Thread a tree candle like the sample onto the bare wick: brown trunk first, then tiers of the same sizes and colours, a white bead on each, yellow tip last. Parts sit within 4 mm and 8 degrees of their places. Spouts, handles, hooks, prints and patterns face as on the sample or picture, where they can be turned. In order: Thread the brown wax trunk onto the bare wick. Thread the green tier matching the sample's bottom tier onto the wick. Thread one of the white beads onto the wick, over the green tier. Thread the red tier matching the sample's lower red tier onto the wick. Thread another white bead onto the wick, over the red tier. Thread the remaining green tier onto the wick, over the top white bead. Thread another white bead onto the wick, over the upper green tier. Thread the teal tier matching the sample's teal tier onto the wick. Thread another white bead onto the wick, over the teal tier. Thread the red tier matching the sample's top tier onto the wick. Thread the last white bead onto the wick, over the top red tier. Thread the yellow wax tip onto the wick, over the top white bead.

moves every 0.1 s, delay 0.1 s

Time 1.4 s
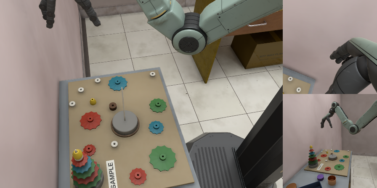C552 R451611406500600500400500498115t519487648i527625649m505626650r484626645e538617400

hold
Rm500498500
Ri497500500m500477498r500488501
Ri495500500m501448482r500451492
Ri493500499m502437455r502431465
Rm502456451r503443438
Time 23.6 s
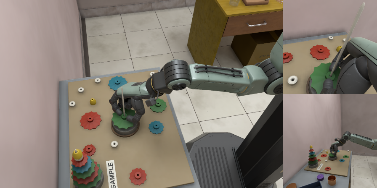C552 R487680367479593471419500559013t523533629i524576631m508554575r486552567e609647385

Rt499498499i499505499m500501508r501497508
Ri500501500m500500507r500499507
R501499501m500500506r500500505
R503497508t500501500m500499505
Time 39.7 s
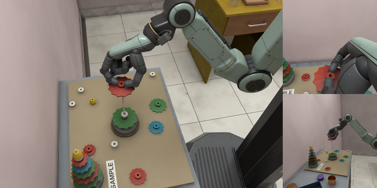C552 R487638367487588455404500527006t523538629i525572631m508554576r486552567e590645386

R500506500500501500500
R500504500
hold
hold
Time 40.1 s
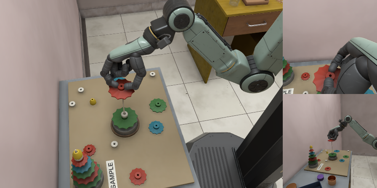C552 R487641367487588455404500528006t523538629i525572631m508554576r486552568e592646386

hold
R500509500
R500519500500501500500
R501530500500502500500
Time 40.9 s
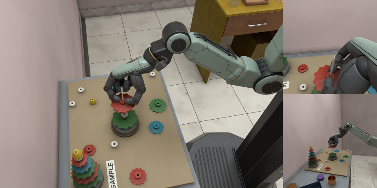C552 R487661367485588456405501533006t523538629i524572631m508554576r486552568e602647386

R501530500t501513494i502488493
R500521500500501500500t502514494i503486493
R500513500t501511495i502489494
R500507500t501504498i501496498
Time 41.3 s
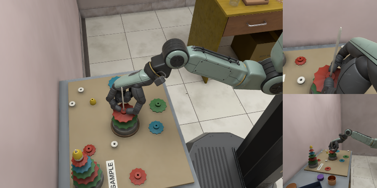C552 R487673367484588456406500534006t522538629i525572631m508554576r486552568e608647385

R500503500t500499500i499500500
Ri500501500
Rt500499500i500501500
R500500500t500498500i500502500
R500499500t500496501i500504500
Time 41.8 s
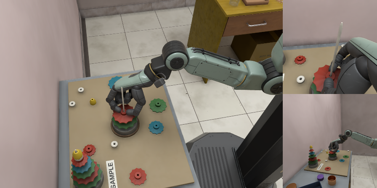C552 R487674367484588456406500534008t523537628i524573631m508554576r486552568e609647385

Rt500492502i499509500m500499504r500498503
Rt500493501i499509499m500499507r500497507
Rt500497499i499505499m500500507r500497508
Rm500500507r500499507
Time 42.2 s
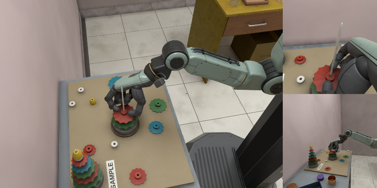C552 R487674367484588456406500534019t523529630i523581631m508553580r486550571e609647385

R500499502t500502499m500500506r500500505
R500496508501498500500t500501500m500499505
R498493515502494500500r500500502
R490491520504490499500
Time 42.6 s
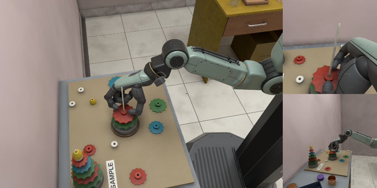C552 R487673368485589456406500533019t522530629i523583630m508553588r486549579e608647385

R481490521507487498500
R472490514509486498500
R465490504510487498500
R465491494512488498500
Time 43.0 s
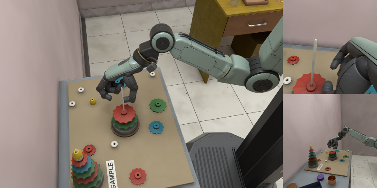C552 R479669376494593463401499515019t522530629i523583630m508552589r486549580e594646387

R468492485513489499500
R475494477513490501500
R482496470514490501500
R493499464514491502500
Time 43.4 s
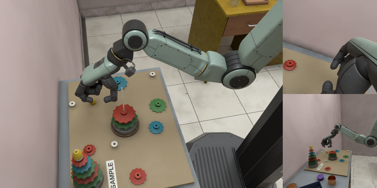C552 R466666371501598481400500497019t522530629i523583630m508552589r486549580e575641386

R503504459514492502500
R514511457514492502500
R524518460513492503500
R530525472511492503500
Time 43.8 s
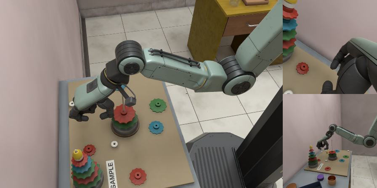C552 R466668355500600503401501484019t522530629i523583630m508552589r486549580e574641379

R530528485508493502500
R522525495505494501500
R512518501502495501500
R505510501
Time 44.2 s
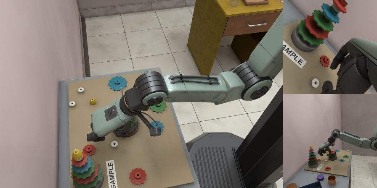C552 R478679347495598517404500473019t522530629i523583630m508552589r486549580e586644378

hold
R500500500
hold
hold
hold
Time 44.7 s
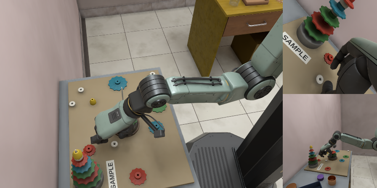C552 R479682347495598517404500471019t522530629i523583630m508552589r486549580e589645378

R499504500
R499510501
R499514501
R499516501
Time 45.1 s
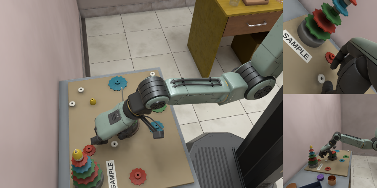C552 R479685348495598517404500471019t522530629i523583630m508552589r486549580e589645379

R500517501
R500515500t500502500i500498500
R500511500t500505500i501495500
R500508500
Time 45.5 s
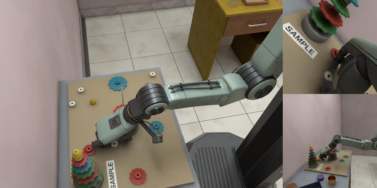C552 R478691348495598517404500471017t522531629i523581630m508552589r486549580e590645379

R500504500i501495500
Ri500495500
Rt500501500
Rt500502500i500495501
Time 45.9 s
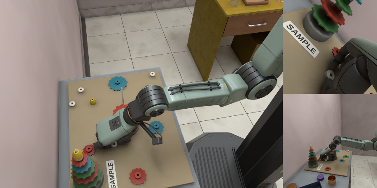C552 R478693348495598516404500471010t522535629i524575630m508552589r486549580e590645379

Rt500504500i500500501
Rt500502499i500498499
Rt501507496i502493496m500500497r500500497
Rt501512494i502487493m500500496r500500496
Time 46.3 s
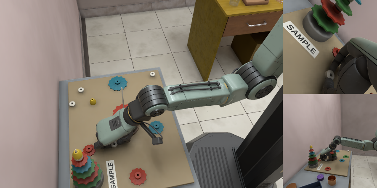C552 R478693348495598516404499471008t522537629i524574630m508552589r486549580e590645379

Rt501512494m500500496
Rt501513495i502487494m500500496r500500497
Rm500500496r500500497
R502495498m500500496r500500497
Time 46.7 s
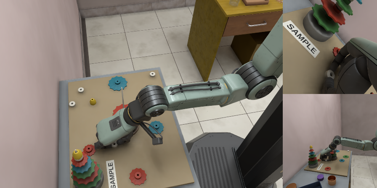C552 R478693348495598516404500471006t522538628i524573630m508552583r486549575e590645379

R505491494500501500500t502513494m500500496r500501497
R513490487500504500500
R522491481500506500500m500500497r500501497
R527494477500506500500
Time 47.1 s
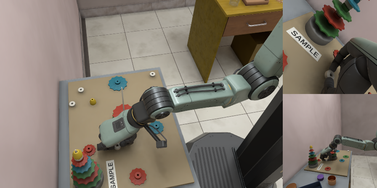C552 R483689344495598517403499475006t522538628i524573630m508552579r486550571e591645379

R527499475500506499500m500501498r500501497
R522505479500506499500
R516508484500505500500
R510510490
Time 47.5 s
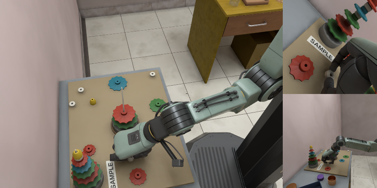C552 R494690334497598517401500484006t522538628i524573630m508553577r486551568e596646378

R505509495
R502505498500500499500
R501502500
hold
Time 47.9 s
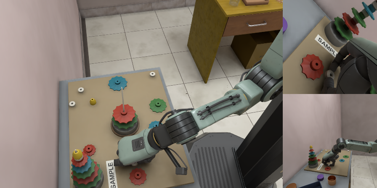C552 R496693332497598517401500486006t523538628i524573630m508553576r486551568e598646378

hold
Rt501510496i502490495m500501499r500501500
R500499500t500503499i500496499m500500499
Rt500499500i500501500m500499500r500499500
R500499500499500500500m500499501r500499500
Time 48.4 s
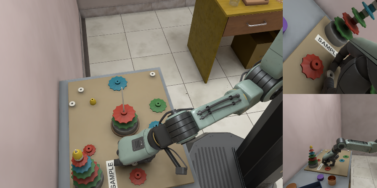C552 R496693332498598517401500486007t522537629i524573630m508554576r486551568e598646378

R500498500495500500500t500499500
R500498501491500499500i500501500
R500499501488500498500t500497501i499503500
R499499501487500498500t500493501i499508500m500500504r500499503
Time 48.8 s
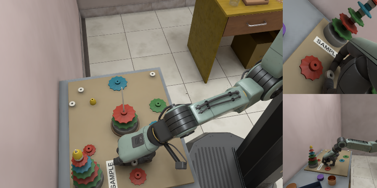C552 R496692331499600508401500486010t522535629i524575630m508553577r486550568e599646379

R499499501486500498500t500492500i499509500m500500507r500499506
R500499501485500498500t500496500i499506500m500500507r500498507
R500500501485500498500t500499499m500500507r500499507
R500500501486500498500m500500506r500499505
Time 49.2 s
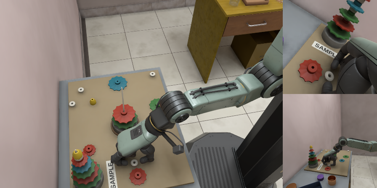C552 R496692331502599486401500485021t522528629i523584630m508553584r486548575e602647382

R500501501486500498500r500500504
R500501501486500498500
R500500501488501498500
R500500501490501499500
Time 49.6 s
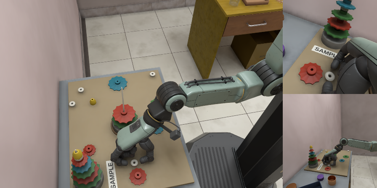C552 R496692330505594465401500485021t522528628i522584631m508553589r486548579e604647384

R500500500494500499500
hold
hold
hold
R500504499t500503500i500496500
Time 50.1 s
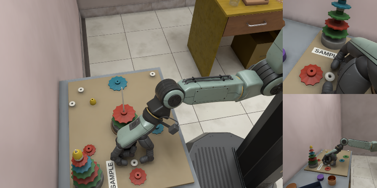C552 R496692330506591458401500486021t522528628i522584631m508553589r486548580e605647384

R500507499t500505500i501495500
Ri501495500
Ri501495500
Rt500502500i500495500
